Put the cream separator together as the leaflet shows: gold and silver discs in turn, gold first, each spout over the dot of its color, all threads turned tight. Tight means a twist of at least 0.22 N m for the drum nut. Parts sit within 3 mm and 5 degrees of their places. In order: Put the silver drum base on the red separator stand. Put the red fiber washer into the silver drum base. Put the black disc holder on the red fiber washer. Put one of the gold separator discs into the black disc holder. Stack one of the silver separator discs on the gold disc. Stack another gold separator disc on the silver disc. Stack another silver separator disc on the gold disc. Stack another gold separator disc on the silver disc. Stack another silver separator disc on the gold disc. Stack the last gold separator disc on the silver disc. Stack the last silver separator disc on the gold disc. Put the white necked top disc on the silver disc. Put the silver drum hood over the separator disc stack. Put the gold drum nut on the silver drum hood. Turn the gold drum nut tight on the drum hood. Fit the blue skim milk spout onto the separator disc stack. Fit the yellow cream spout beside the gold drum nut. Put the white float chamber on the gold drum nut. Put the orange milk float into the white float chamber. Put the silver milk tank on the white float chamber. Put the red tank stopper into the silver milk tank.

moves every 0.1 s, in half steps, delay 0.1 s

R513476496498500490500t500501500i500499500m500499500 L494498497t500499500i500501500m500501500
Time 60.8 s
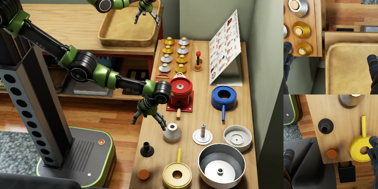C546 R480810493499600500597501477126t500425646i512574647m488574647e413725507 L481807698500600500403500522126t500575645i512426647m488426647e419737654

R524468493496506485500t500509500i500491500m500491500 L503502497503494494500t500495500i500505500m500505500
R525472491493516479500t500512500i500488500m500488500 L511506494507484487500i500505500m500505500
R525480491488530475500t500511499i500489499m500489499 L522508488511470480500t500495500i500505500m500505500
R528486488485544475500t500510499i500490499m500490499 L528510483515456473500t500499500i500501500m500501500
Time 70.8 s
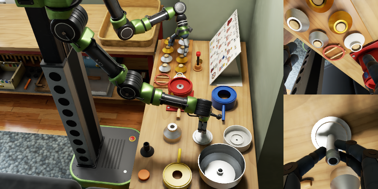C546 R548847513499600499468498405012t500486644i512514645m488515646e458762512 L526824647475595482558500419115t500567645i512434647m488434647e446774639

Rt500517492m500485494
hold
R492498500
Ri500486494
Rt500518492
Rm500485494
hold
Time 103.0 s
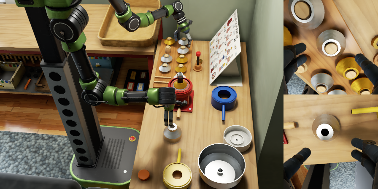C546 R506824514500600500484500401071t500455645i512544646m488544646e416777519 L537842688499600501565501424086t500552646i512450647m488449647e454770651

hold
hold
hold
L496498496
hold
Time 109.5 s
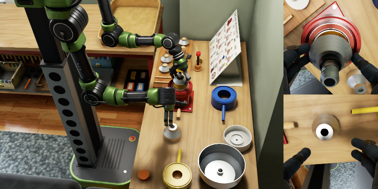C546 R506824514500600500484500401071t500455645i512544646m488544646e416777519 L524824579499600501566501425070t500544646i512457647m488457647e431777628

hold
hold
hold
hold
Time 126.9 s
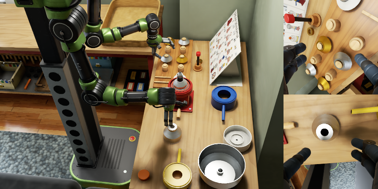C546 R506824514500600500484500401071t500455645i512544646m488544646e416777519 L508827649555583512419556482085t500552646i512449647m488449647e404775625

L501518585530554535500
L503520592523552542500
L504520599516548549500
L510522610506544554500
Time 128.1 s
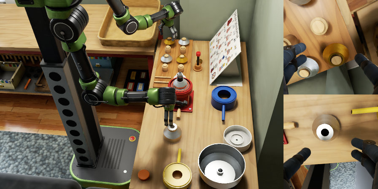C546 R506824514500600500484500401071t500455645i512544646m488544646e416777519 L514841707500600498426502568085t500552646i512449647m488449647e452772648

L509506528
hold
hold
hold
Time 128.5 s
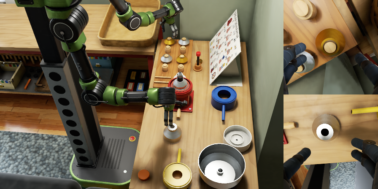C546 R506824514500600500484500401071t500455645i512544646m488544646e416777519 L516842715500600498434502575085t500552646i512449647m488449647e455769653

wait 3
L497500497
hold
L496498496
hold
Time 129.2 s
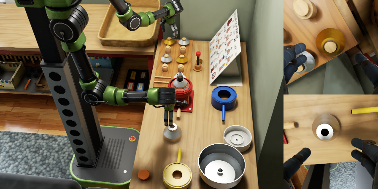C546 R506824514500600500484500401071t500455645i512544646m488544646e416777519 L516842715501600499434501575085t500552646i512449647m488449647e455770652

hold
hold
L497516497
L497534497t500496500i500502500m500502500
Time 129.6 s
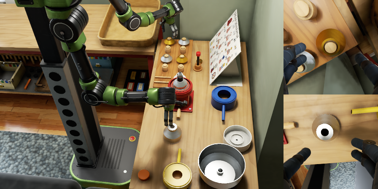C546 R506824514500600500484500401071t500455645i512544646m488544646e416777519 L516842714501600499434501575085t500552646i512449647m488449647e455770652

L497554497t500499500i500501500m500501500
L496564499t500497500i500502500m500502500
L496564499t500501500i500501500m500500499
L496554499
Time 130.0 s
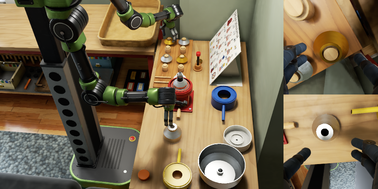C546 R506824514500600500484500401071t500455645i512544646m488544646e416777519 L516852714501600499434501575082t500549646i512450647m488451647e457769653

L496532499
Lt500496500i500504500m500505500
Lt500495500m500506501
Lt500495500i500504500
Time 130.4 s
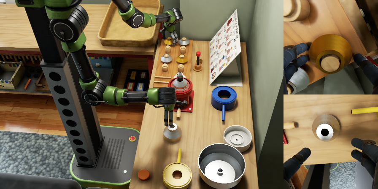C546 R506824514500600500484500401071t500455645i512544646m488544646e416777519 L516857714501600499434501575079t500548646i512452647m488453646e459767655

Lt500496500i500505500m500504500
L497500497i500502500m500502500
Lt500496500i500503500m500504500
Lt500496500
Lt500495500i500503500m500504500
Lm500505500
L496484496500502500500i500503500
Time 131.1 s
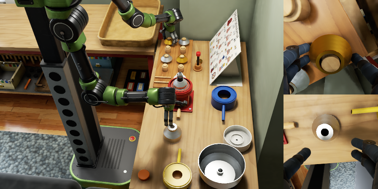C546 R506824514500600500484500401071t500455645i512544646m488544646e416777519 L516857714501600499434501575071t500544646i512456647m488456647e459767655

L497460494
L498438470500510500500
L499426432500522500500
L501424392500534500500
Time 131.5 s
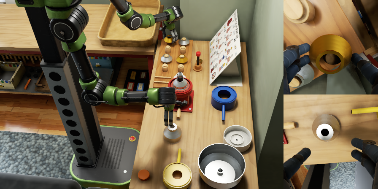C546 R506824514500600500484500401071t500455645i512544646m488544646e416777519 L516851712501600499437501577070t500544646i512457647m488457647e456769653

L504426367500542500500
L505430354500546500500
L505436351500548500500
L505440349500552500500
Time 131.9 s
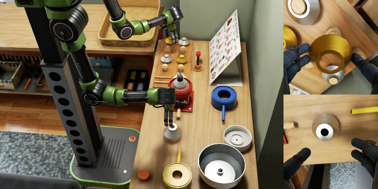C546 R506824514500600500484500401071t500455645i512544646m488544646e416777519 L518838690500600499457501590070t500544646i512457647m488457647e445775640

L505442349497554500500
L503444347497556500500
L503444347497556500500
L505448346497556500500
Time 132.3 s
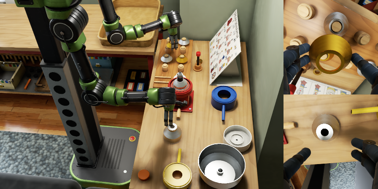C546 R506824514500600500484500401071t500455645i512544646m488544646e416777519 L519827664500600499487501599070t500544646i512457647m488457647e434777632

L506448344497558500500
L506450344499558501500
L506452344500558500500
L506454344499556501500
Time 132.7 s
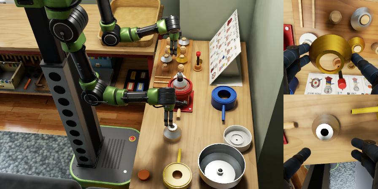C546 R506824514500600500484500401071t500455645i512544646m488544646e416777519 L521818638499600500521501598070t500544646i512457647m488457647e429777630

L506454344497554500500
L506456341497554500500
L506460341497552500500
L506466341497550500500
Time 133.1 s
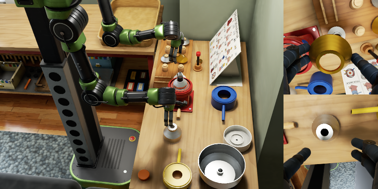C546 R506824514500600500484500401071t500455645i512544646m488544646e416777519 L522810611499600500551501586070t500544646i512457647m488457647e432777628

L506472344497546500500
L505484363499538499500
L503504391500530500500
L499514429500520500500
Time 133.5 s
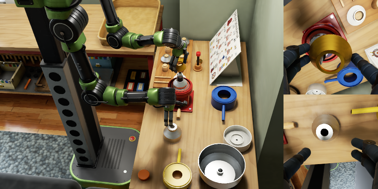C546 R506824514500600500484500401071t500455645i512544646m488544646e416777519 L524806586499600500571501570070t500544646i512457647m488457647e439776622

L498514465
L498506487497504500500
L499502499
hold
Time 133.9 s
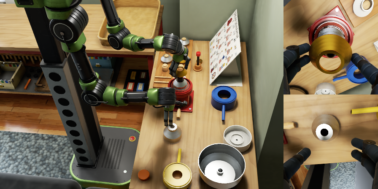C546 R506824514500600500484500401071t500455645i512544646m488544646e416777519 L524808579499600500575501566070t500544646i512457647m488457647e441775619

hold
hold
hold
L497502503
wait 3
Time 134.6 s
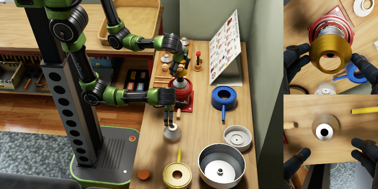C546 R506824514500600500484500401071t500455645i512544646m488544646e416777519 L524808580499600499575501566070t500544646i512457647m488457647e441775619

L497518500
L497534500
L497550500
L496556501
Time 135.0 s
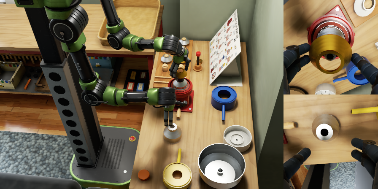C546 R506824514500600500484500401071t500455645i512544646m488544646e416777519 L524811580499600499575501566070t500544646i512457647m488457647e441775619

L496560501
L496560501
L497556500
L497548500
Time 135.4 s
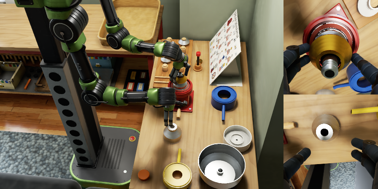C546 R506824514500600500484500401071t500455645i512544646m488544646e416777519 L524821580499600499575502566070t500544646i512457647m488457647e439775620

L497532503
hold
L497506503
L497502500
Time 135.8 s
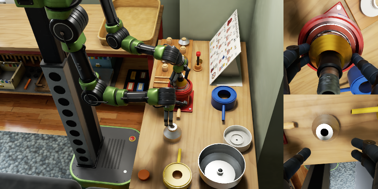C546 R506824514500600500484500401071t500455645i512544646m488544646e416777519 L524826580499600499575502566070t500544646i512457647m488457647e438776621

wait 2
Lt500498500i500502500m500502500
L497500500500502500500t500501500i500500501m500500501
Lt500502500i500498500m500498500
L497496503500500500500t500503500i500497500m500497500
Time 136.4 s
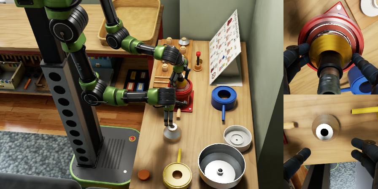C546 R506824514500600500484500401071t500455645i512544646m488544646e416777519 L524826580499600499576502565072t500545646i512456647m488456647e438776621

L493478513t500504500i500496500m500496500
L491458530500498500500t500506500i500494500m500494500
L481456571500496500500
L475468612i500497499
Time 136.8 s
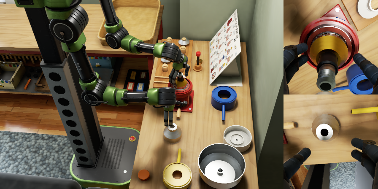C546 R506824514500600500484500401071t500455645i512544646m488544646e416777519 L524822582499600499575502566082t500550646i512451647m488451647e438776621

L474488645500494500500
L477504659501494499500
L484516663501494499500
L491522664501494499500
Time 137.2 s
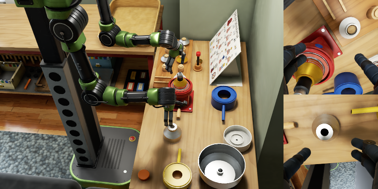C546 R506824514500600500484500401071t500455645i512544646m488544646e416777519 L520820606499600499573502568085t500552646i512449646m488449647e427777629

L498528663503494500500
L504532663503494500500
L511534661503494500500
L518536662501492499500
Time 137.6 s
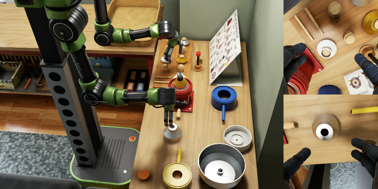C546 R506824514500600500484500401071t500455645i512544646m488544646e416777519 L520824634499600499571502571086t500552646i512449646m488449647e419777631

L524536662501492499500
L526538662501492499500
L534538661501494499500
L538538659501494499500
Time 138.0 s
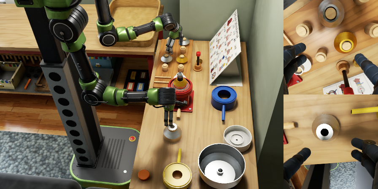C546 R506824514500600500484500401071t500455645i512544646m488544646e416777519 L524830662499600499568502574086t500552646i512449646m488449647e424777630

L545538658501494499500
L548538655501494499500
L553538652503494500500
L553536643
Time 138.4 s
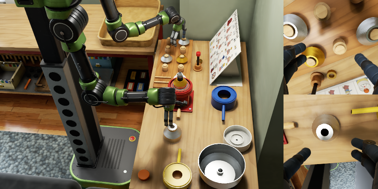C546 R506824514500600500484500401071t500455645i512544646m488544646e416777519 L531837688499600498565502576086t500552646i512449646m488449647e438776636

L551530622501496499500
L542522597
L528512558501498499500
L513504527
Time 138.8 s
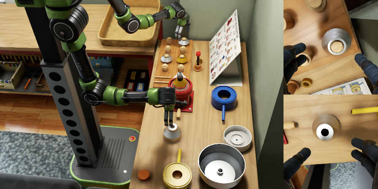C546 R506824514500600500484500401071t500455645i512544646m488544646e416777519 L540842709499600499563502577086t500552646i512449646m488449647e453771649

hold
hold
hold
hold
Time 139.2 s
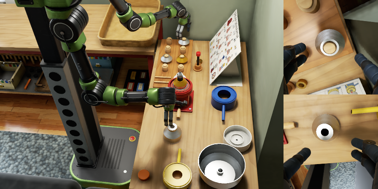C546 R506824514500600500484500401071t500455645i512544646m488544646e416777519 L541842711499600499563501578086t500552646i512449646m488449647e456770651

hold
hold
L497498497
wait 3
L496516499t500499500i500501500m500501499
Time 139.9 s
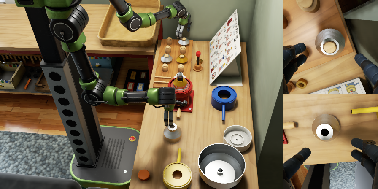C546 R506824514500600500484500401071t500455645i512544646m488544646e416777519 L541842711499600499563501578086t500552646i512449646m488449647e456770651

L494534497500498500500t500497500i500503500m500501500
L494554497t500499500i500501500m500501500
L496562496
L494562497
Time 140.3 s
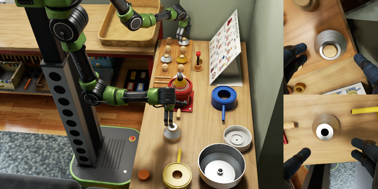C546 R506824514500600500484500401071t500455645i512544646m488544646e416777519 L541849710499600499562501578083t500550646i512451646m488450647e457769651

L494552497
L494532500
Lt500496500i500505500m500503500
Lm500504500
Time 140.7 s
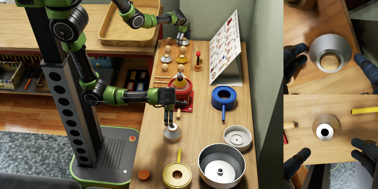C546 R506824514500600500484500401071t500455645i512544646m488544646e416777519 L541857710499600499562501578083t500550646i512451646m488450647e460767653

Lt500495500i500505500m500504500
L496498499500502500500t500495500i500504500m500504500
Lm500504500
Li500503500m500502500
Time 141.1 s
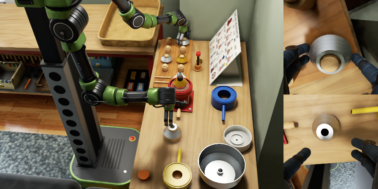C546 R506824514500600500484500401071t500455645i512544646m488544646e416777519 L541857710499600499563501578072t500545646i512456646m488455647e460767654

Lt500497500i500504500m500502500
hold
Lt500495500i500505500m500503500
L494484497
L496458496i500505500
L493430479
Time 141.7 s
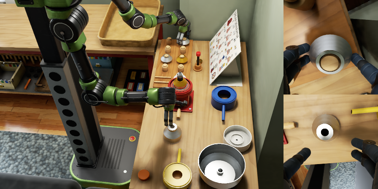C546 R506824514500600500484500401071t500455645i512544646m488544646e416777519 L541856710499600499563501578070t500544646i512456646m488457647e460767653

L489410448500502500500
L485404413500504500500
L483408383
L478418365500506500500
